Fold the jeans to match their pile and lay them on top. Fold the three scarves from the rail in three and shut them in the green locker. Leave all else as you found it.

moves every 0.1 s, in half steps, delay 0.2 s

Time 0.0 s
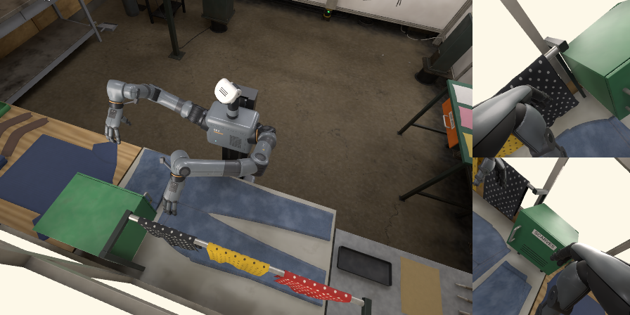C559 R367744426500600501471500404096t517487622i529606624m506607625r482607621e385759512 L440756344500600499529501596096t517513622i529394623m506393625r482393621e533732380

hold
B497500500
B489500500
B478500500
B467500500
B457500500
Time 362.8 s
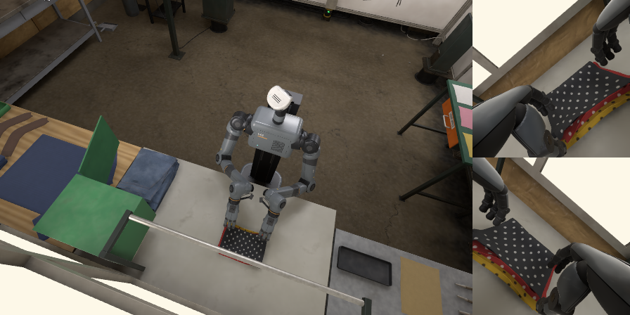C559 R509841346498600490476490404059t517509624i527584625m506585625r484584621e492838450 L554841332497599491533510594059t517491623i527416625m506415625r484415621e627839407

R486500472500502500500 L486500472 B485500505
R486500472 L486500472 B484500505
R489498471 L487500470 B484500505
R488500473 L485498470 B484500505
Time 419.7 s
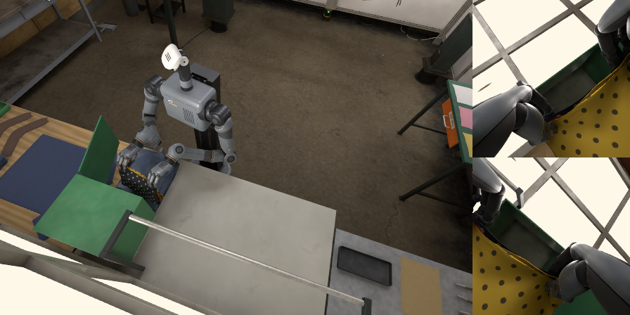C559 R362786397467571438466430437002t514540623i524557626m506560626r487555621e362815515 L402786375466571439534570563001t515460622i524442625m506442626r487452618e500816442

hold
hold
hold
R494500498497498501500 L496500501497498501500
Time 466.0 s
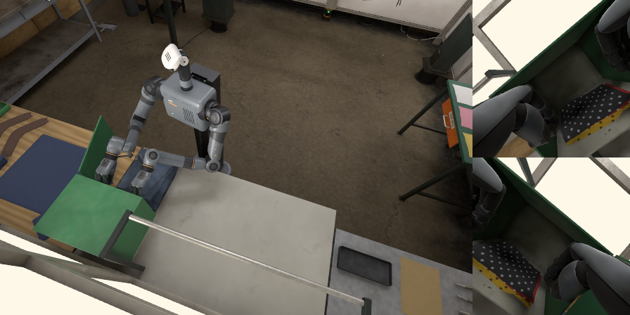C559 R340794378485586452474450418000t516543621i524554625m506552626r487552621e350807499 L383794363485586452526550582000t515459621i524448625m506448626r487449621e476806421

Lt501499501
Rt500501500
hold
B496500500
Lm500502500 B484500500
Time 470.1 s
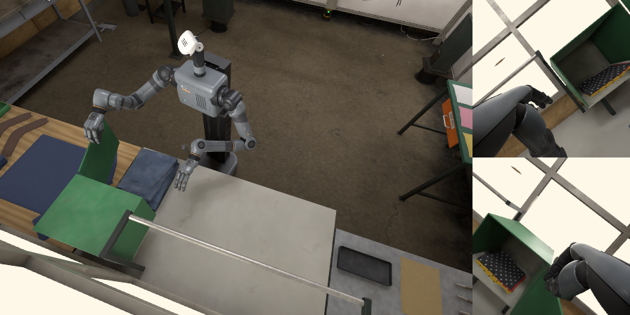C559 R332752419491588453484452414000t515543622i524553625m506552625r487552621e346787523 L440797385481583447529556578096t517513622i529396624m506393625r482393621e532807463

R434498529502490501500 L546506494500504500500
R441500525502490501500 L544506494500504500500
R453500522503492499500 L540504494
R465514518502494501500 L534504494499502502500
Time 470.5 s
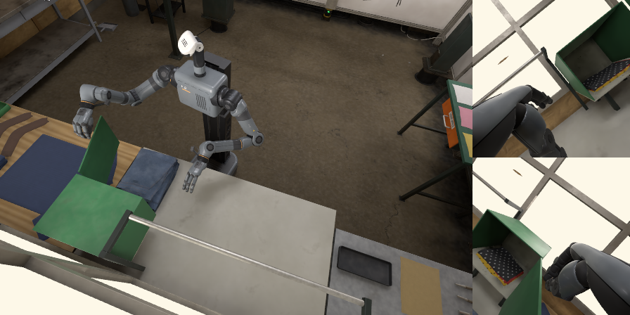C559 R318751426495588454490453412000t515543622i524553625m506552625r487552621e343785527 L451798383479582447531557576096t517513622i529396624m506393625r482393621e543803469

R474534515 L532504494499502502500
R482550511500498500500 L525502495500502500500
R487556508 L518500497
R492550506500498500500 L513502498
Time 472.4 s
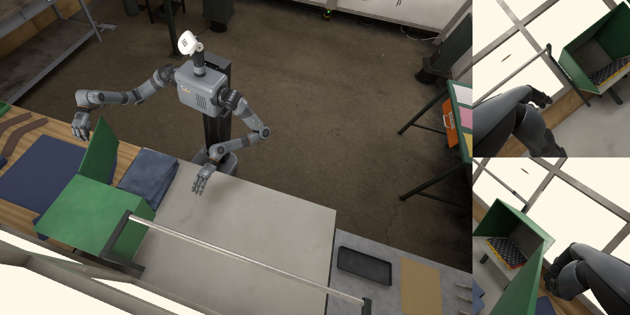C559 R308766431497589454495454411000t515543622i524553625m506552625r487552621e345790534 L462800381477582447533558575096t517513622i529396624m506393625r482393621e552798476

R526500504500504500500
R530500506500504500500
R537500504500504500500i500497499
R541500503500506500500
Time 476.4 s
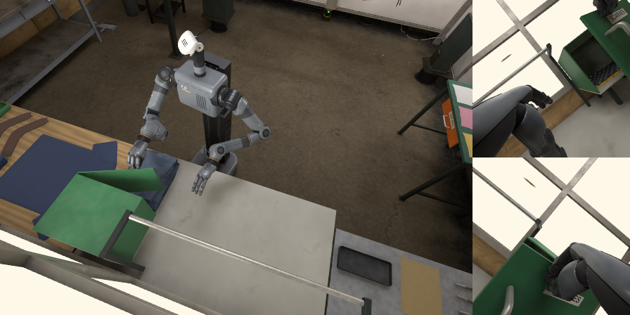C559 R385770390482578440478437426000t515543622i524553625m506552625r487552621e372800505 L462800381477582447533558575096t517513622i529396624m506393625r482393621e552798476

R506504470495500503500
R505502472
R504502474496500501500
R504502474e498488487
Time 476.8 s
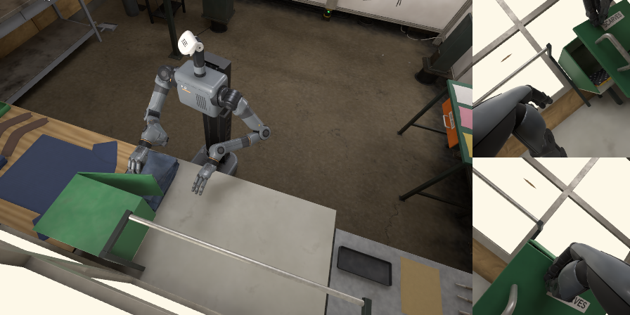C559 R386771382481576437478434428000t515543622i524553625m506552625r487552621e374799501 L462800381477582447533558575096t517513622i529396624m506393625r482393621e552798476

R504502476497500501500e489484488
R501502479497500501500e489484490
R501502479e490486491
R500502481498500499500e495488490
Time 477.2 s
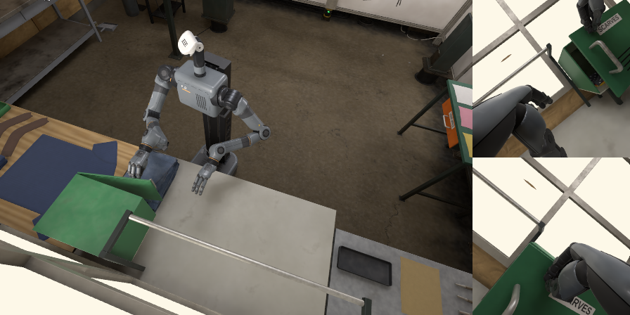C559 R387771376480574436479433429000t515543622i524553625m506552625r487552621e374796498 L462800381477582447533558575096t517513622i529396624m506393625r482393621e552798476

R499502483497500501500
R499500485497500501500
R500502487
R500502494498500499500
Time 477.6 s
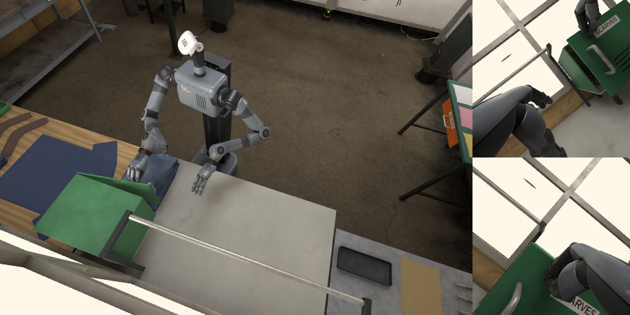C559 R387771373480573435479432430000t515543622i524553625m506552625r487552621e373793496 L462800381477582447533558575096t517513622i529396624m506393625r482393621e552798476

R501500498
hold
hold
Rt500502500
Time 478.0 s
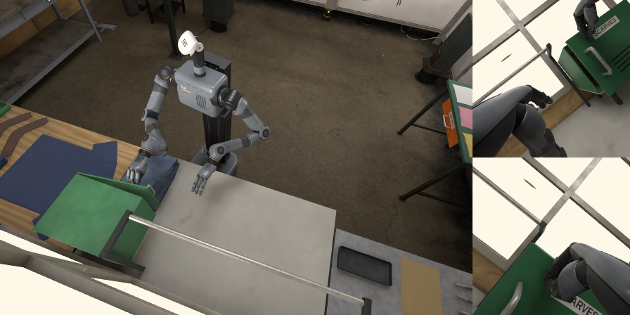C559 R387772370480572434479431431000t515543622i524553625m506552625r487552621e374793495 L462800381477582447533558575096t517513622i529396624m506393625r482393621e552798476

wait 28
R499500497
R498500493
R499498491
R497498489
R497500489
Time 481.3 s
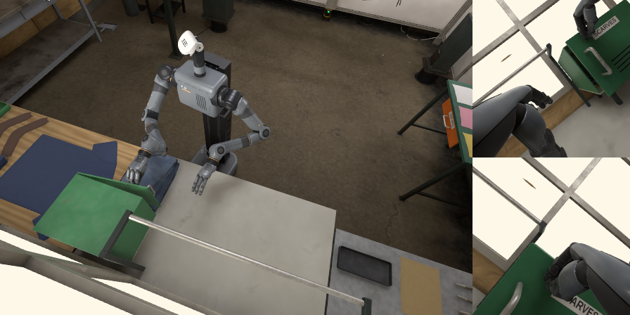C559 R387772370480572434479431431000t515543622i524553625m506552625r487552621e374793494 L462800381477582447533558575096t517513622i529396624m506393625r482393621e552798476

R497500491
R497500491
R497500491e492488493
R497500489e485482493
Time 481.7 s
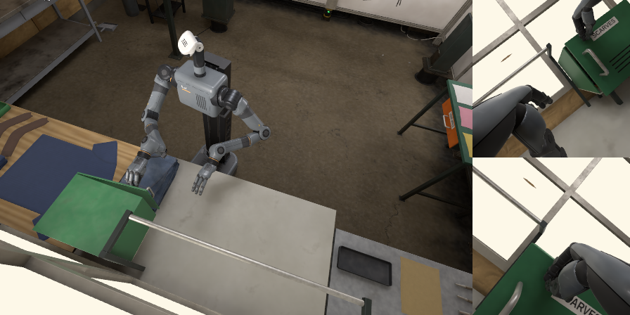C559 R386771367480572434479431431000t515543622i524553625m506552625r487552621e374791493 L462800381477582447533558575096t517513622i529396624m506393625r482393621e552798476

R497500489t500501499e487482494
R497500491e491488495
R498498493
R497500495
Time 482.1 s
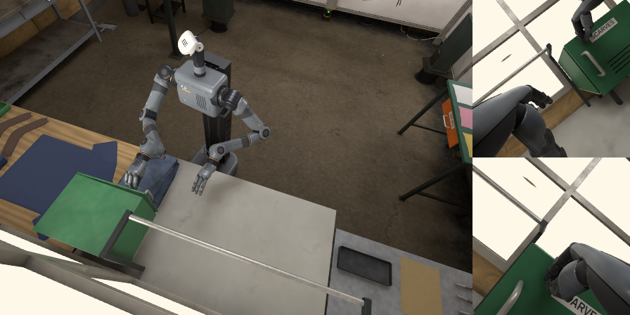C559 R386772365480572434479431431000t515543622i524553625m506552625r487552621e372788491 L462799381477582447533558575096t517513622i529396624m506393625r482393621e552798476

R500500494
R498500493
R497498495
R497498495
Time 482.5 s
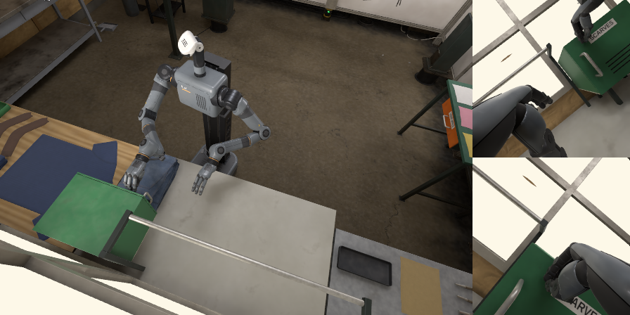C559 R385772363480572434479431431000t515543622i524553625m506552625r487552621e372787490 L462800381477582447533558575096t517513622i529396624m506393625r482393621e552798476

R498500493
R500500494
R500500494
R498502493m500499500
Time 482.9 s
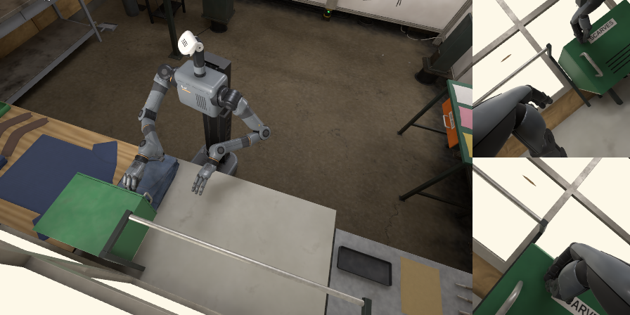C559 R385771362480572434479431431000t515542622i524553625m506552625r487552621e372786489 L462800381477582447533558575096t517513622i529396624m506393625r482393621e552798476

R499502491
R497502489
R496504488
R499504497t501503500m500502501
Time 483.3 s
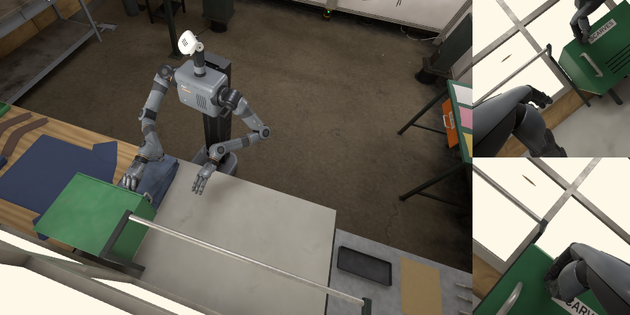C559 R385771361480572434479431431000t515542622i524552625m506549624r487552621e373786489 L462799382477582447533558575096t517513622i529396624m506393625r482393621e552798476

Rt501503499m500503501
hold
hold
hold
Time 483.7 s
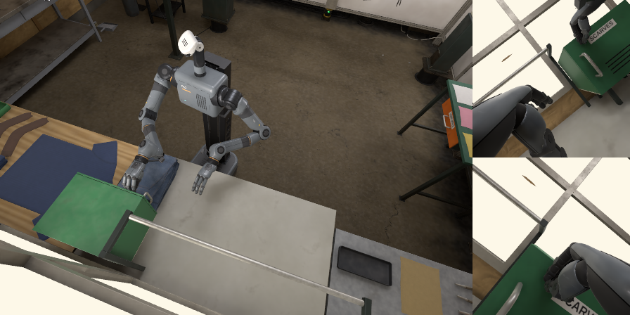C559 R385771361480572433479430431000t516541622i524552625m506549624r487552621e373786489 L462799382477582447533558575096t517513622i529396624m506393625r482393621e552798476

Rm500502501
hold
Rt500502499
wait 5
Rm500503501
hold
hold
hold
hold
Rt501502499
hold
hold
R501504503
R502504513
R504502527t500495501i500505501m500508502r499506502
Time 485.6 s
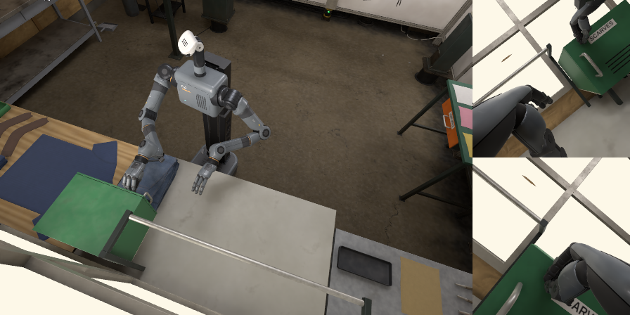C559 R385771361480572434479430431000t516541621i524552624m506549624r487552621e373786489 L462799382477582447533558575096t517513622i529396624m506393625r482393621e552798476

R508498540t499473504i502526504m500528505r498526505
R507498549t499455502i504540503m500547502r496547502
R505498548502502501500t501452498i504542499m500546498r496542500
R501502547t501466496i503531495
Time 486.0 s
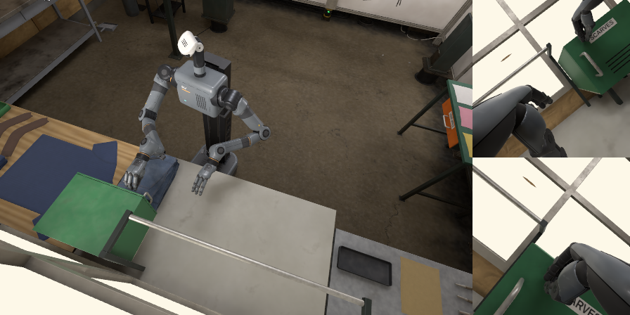C559 R386772365480572434479431431000t516539622i524554625m506555626r487555622e371789492 L462800381477582447533558575096t517513622i529396624m506393625r482393621e552798476

R500504546503502499500m500514496r499514496
R499504548503504499500i501509497r499508497e487516527
R497504547503504499500t500499500
R495506547503504499500
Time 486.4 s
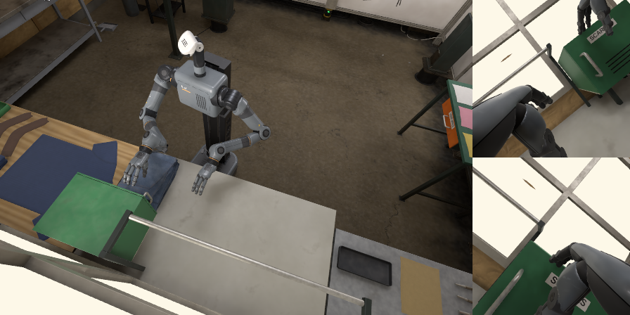C559 R386772377479573435478431431096t516487622i529602625m506605626r483601623e369794499 L462800381477582447533558575096t517513622i529396624m506393625r482393621e552798476

R494506549t501501501
R493506546504502499500
R492504544504504499500
R491504546504504499500
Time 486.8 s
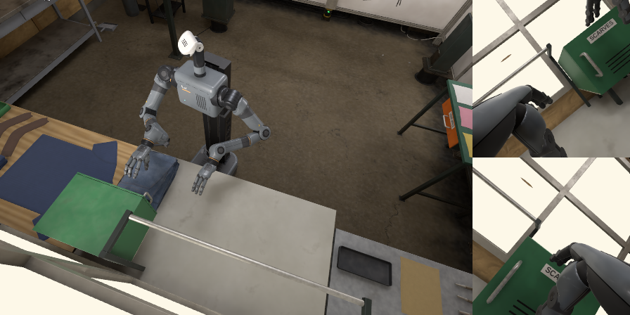C559 R386773386478574436476432430096t516486621i529603625m506607625r482607621e367798506 L462800381477582447533558575096t517513622i529396624m506393625r482393621e552798476

R491506546504504499500
R489506545504504499500e488508530
R486506544504504499500e487506532
R486508544503504497500e491508533
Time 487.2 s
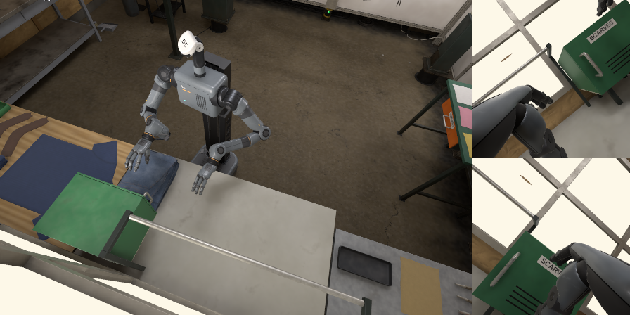C559 R384774398477576439473435429096t517487622i529603625m506607625r482607621e365801512 L462800381477582447533558575096t517513622i529396624m506393625r482393621e552798476

R483508545503504497500
R482506541504504499500
R484504535504504499500
R489504526
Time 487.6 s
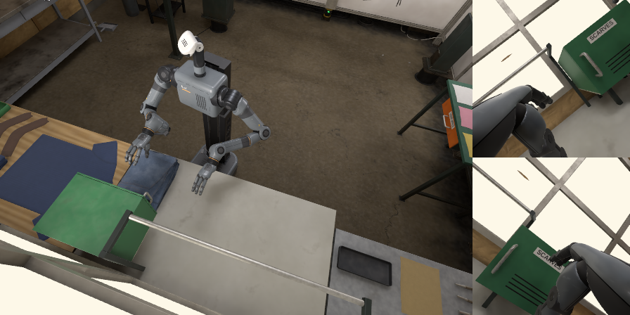C559 R381776408476578442470437428096t517487622i529603625m506607625r482607621e363803520 L462800381477582447533558575096t517513622i529396624m506393625r482393621e552798476

R492504518502502501500
R494504511
hold
hold
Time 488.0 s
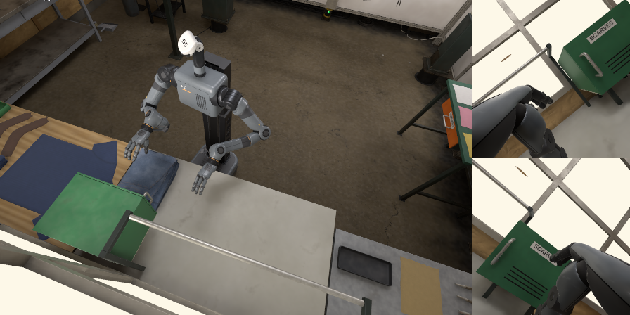C559 R378777414475579444469439427096t517487622i529603625m506607625r482607621e362804525 L462800381477582447533558575096t517513622i529396624m506393625r482393621e552798476

R500498500
hold
hold
hold
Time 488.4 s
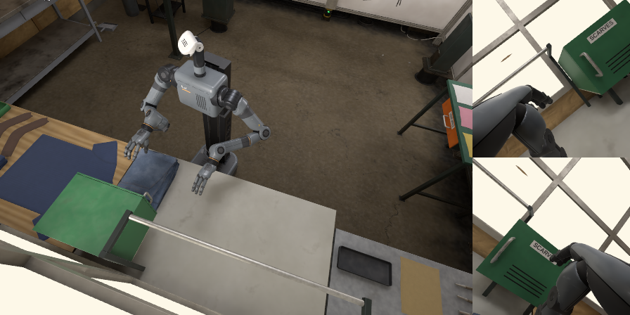C559 R378777415475579444469439427096t517487622i529603625m506607625r482607621e362804526 L462800381477582447533558575096t517513622i529396624m506393625r482393621e552798476

hold
hold
hold
hold
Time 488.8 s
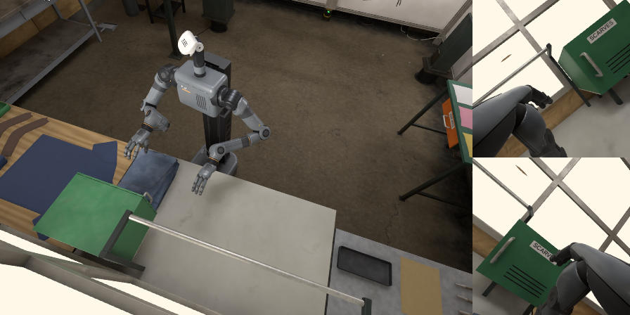C559 R378777415475579444469439427096t517487622i529603625m506607625r482607621e362804526 L462800381477582447533558575096t517513622i529396624m506393625r482393621e552798476

hold
hold
hold
hold
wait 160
done
